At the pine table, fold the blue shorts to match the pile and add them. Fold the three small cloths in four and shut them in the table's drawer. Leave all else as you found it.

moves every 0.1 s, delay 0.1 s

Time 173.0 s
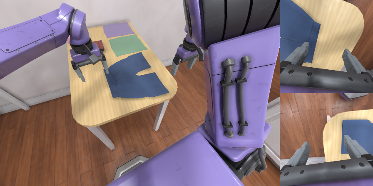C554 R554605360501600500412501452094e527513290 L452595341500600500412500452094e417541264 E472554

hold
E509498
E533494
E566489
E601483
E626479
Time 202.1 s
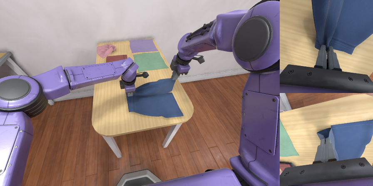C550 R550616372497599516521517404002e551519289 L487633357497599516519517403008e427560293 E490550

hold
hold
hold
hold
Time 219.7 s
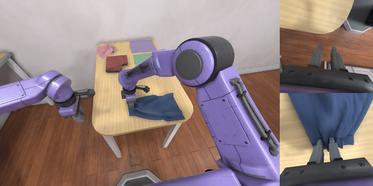C550 R488647347500600500519500402013e533538302 L434624314500600500520500402026e378554253 E490550

hold
hold
R500502500500500500495
hold
hold
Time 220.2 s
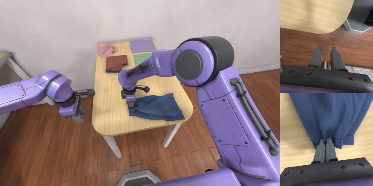C550 R488647347500600500519500402006e533538302 L434624314500600500520500402026e378554253 E490550

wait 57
R501498500499500501500
R502492500499500502500
R504484501499500504500
R506477501499500506495
R508473501499500509500
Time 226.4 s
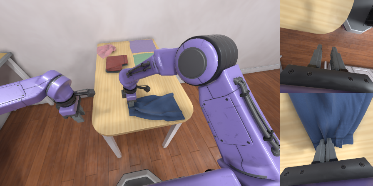C550 R489645347498600499519500402006e535536301 L434624314500600500520500402026e378554253 E490550

R509473501498500510500
R509477502498500509500
R508482502498499507500
R506489501
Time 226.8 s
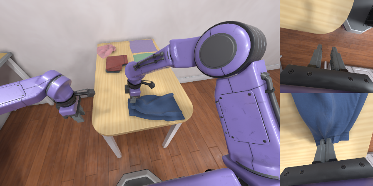C550 R491637348489599498519500402004e544531301 L434624314500600500520500402026e378554253 E490550

hold
R501498500500500501500
hold
hold
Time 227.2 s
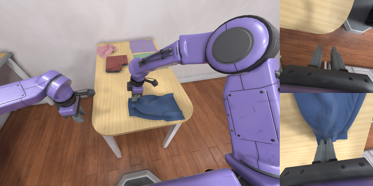C550 R492634348485599497520500402004e548530301 L434624314500600500520500402026e378554253 E490550

hold
R498504499500500498500
R495508499501500496500
R492515498501500494500
R490520499502500492500
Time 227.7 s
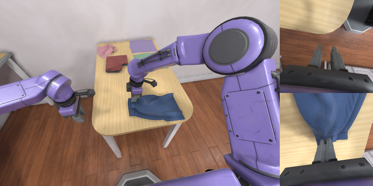C550 R491636348487599497520500402004e547531301 L434624314500600500520500402026e378554253 E490550

R491525498502500491500
R492527497502500491500
R495524497502500493500
R497519497501500495500
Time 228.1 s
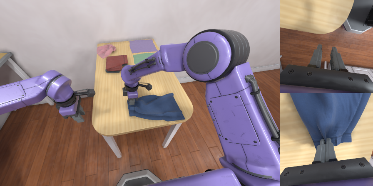C550 R489643347496600499520500402004e538535301 L434624314500600500520500402026e378554253 E490550

R499512498
hold
hold
hold
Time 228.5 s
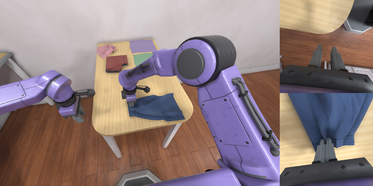C550 R488647347500600500520500402004e534537301 L434624314500600500520500402026e378554253 E490550

R500501500500500500510
R500501500500500500508
hold
R500501500500500500497
R500502500500500500494
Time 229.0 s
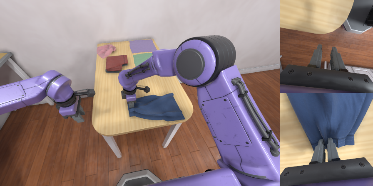C550 R488647347500600500520500402013e533537301 L434624314500600500520500402026e378554253 E490550

R500502500500500500503
hold
R500501499
R500501499499500500507
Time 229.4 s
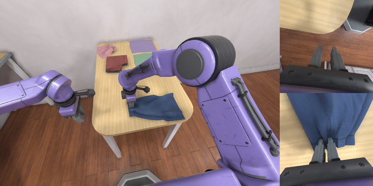C550 R488647347500600500520500402012e533537301 L434624314500600500520500402026e378554253 E490550

hold
R500501500499500500507
hold
R500501500500500500507
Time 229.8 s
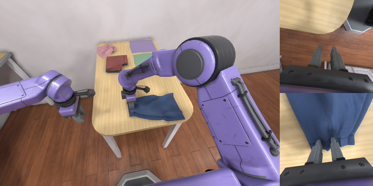C550 R488647347500600500520500402026e533537301 L434624314500600500520500402026e378554253 E490550

hold
R500501500500500500508
hold
R500501499500500500507
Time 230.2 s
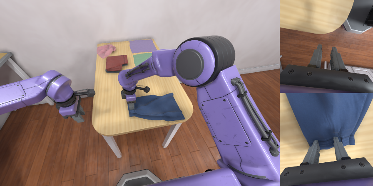C550 R488647347500600500520500402040e533537301 L434624314500600500520500402026e378554253 E490550

hold
R500502499500500500503
hold
hold
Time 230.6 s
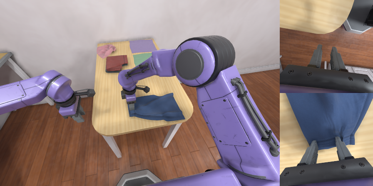C550 R488647347500600500520500402049e533537301 L434624314500600500520500402026e378554253 E490550

hold
R501495499
R503489500500500500507
R507485500
R513485501500500501507
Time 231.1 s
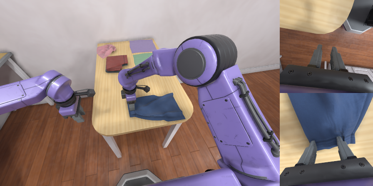C550 R489645346501600500520500402056e534537301 L434624314500600500520500402026e378554253 E490550

R521489502
R527494502499500500503
R529497503
R526499502
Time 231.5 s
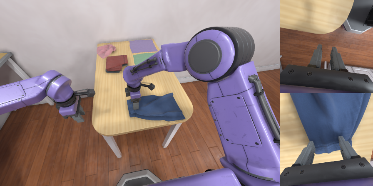C550 R495642347500600500519500402066e538533300 L434624314500600500520500402026e378554253 E490550

R518500501500500500500
R510500501
hold
hold
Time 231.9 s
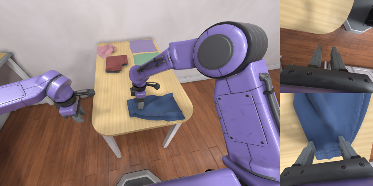C550 R500642348500600500519500402066e542531300 L434624314500600500520500402026e378554253 E490550

hold
R501505499
R501511498
R502516498
R502517498
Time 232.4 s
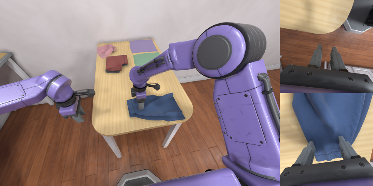C550 R501644348500600500519500402066e542532301 L434624314500600500520500402026e378554253 E490550

R502513499
hold
hold
hold
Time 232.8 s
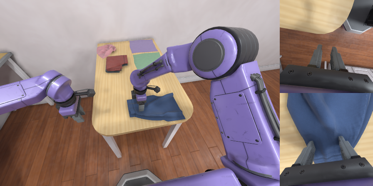C550 R501647347500600500520500402066e541534302 L434624314500600500520500402026e378554253 E490550

hold
R496502499 L497500501499497498500
R491501498 L493501502499494496500
R484501497 L488502503498488492500
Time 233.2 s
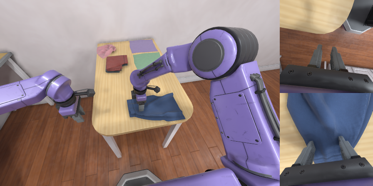C550 R501647347500600500520500402066e541534302 L433624314501600499521499402026e378554253 E490550

R477501497 L483503505498484489500
R473501496 L481503506498482487500
R471501496 L480504506498481487500
R471501496 L481505506497481487500
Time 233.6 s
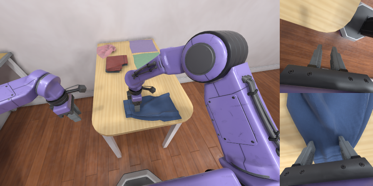C550 R494647346500600500519500402066e538535302 L429624315513599499536494407026e375558249 E490550

R472501496 L482505507497480487500
R472501496 L482506508497480487500
R471501496e490511503 L483506508497480487500
R471501495e494513506 L484507507497481487500
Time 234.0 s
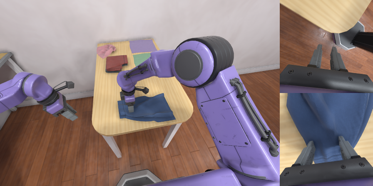C550 R486647345500600500520500402066e532537301 L423626317527596500554485417026e372563243 E490550

R472501496e497514508 L485507508497481487500
R473502496e497515508 L487508508497480487500
R473501497e497515507 L488507509498480487500
R473501496500500500500e495517507 L489508509497481486500
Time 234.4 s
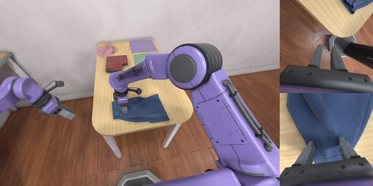C550 R477647344500600500520500402066e531542303 L418628320540591504567473431026e370567239 E490550

R473501496e494517506 L490508509495483485506
R473501496e492517504 L491508509493485484500
R474502496e491517504 L491509509491486484505
R474502497e491518504 L492509509490487483500
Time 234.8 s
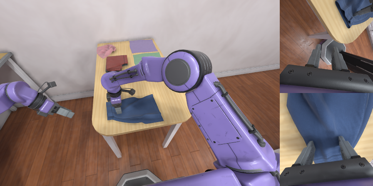C550 R469647343500600500520500402066e529546305 L415631323554584508573458446037e369570237 E490550

R474501496e492519504 L492510509489488483504
R474501496e493520504 L493511509489488483500
R474502497e492523504 L493512509489488483504
R474501497e491523503 L493513509489488483500
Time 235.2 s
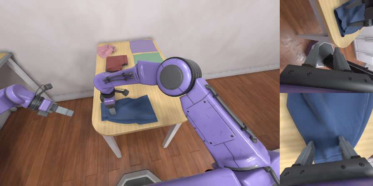C550 R461647341500600500520500402066e526552306 L412634325568573507570439462045e370572240 E490550

R475502497e490524502 L493513509490488482504
R475502496e489524500 L493514509490488482500
R475502496e488525499 L494515509490488482505
R475502496e487525497 L495516509489488483500
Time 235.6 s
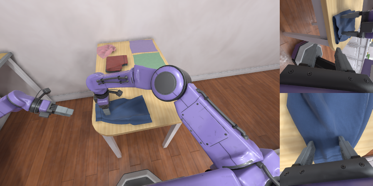C550 R453647341500600500520500402066e523559306 L410638328580560509560423479054e371575245 E490550

R475502496e484526495 L495516510489488483504
R475502496e483527493 L495517510489488483500
R475502495e485535494 L496517510489488483500
R478502495500499500500 L497515509491490485500
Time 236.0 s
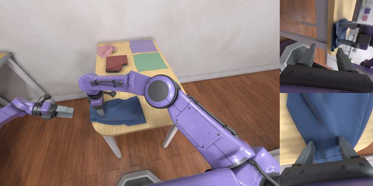C550 R445647339500600500520500402066e518567305 L409643331588545513546411496058e372580249 E490550

R484503498500500500500 L498512508493492488500
Re496531497 L499507505496495493500
L500504503498497497503
hold
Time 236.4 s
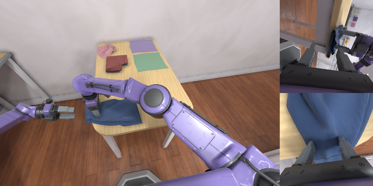C550 R440647338500600500520500402066e515576303 L408647333592535518534406506059e374585253 E490550

hold
hold
hold
hold
hold
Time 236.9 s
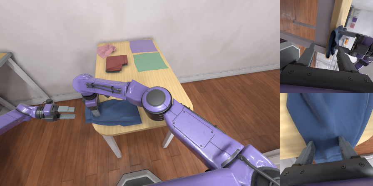C550 R440647338500600500520500402066e516579304 L408647334592534519534406507061e374585253 E490550

R503492502 L504500498500498500500
R507481502 L508500496499495499500
R514469503 L514499494499493499500
R523462503 L517498495500493500500
R534462503e543472524 L518498496500495500500
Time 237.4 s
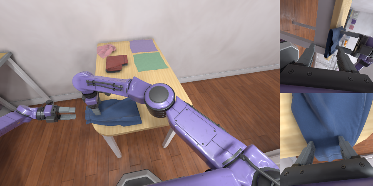C550 R442643339500600500520500402066e519576305 L410647332591534522533406509061e373584250 E490550

R544466505e553474525 L517499498
R554472505e560478525 L515500499
R561475506 L514500500
R567479505 L513500500
